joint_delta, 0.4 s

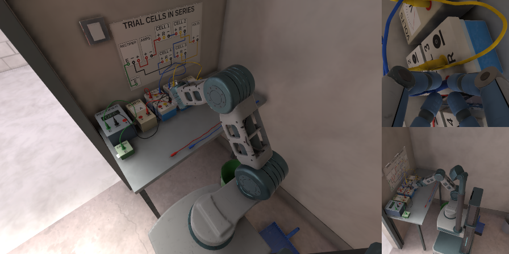R joints 89 -97 31 103 26 0 -113, 636 -230 108, 70 -34 -63, -11 82 -56, 17, tips 0 -19 158, 17 0 157, 0 17 157, -19 0 157. Torso joints 528. Base. Head -34 50. Camera 4 120 696, 53 -36 -77, -56 -83 0

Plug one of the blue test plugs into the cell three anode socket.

R499501492500500508496505t500498499i504500500m500504500r497500499 B500500500
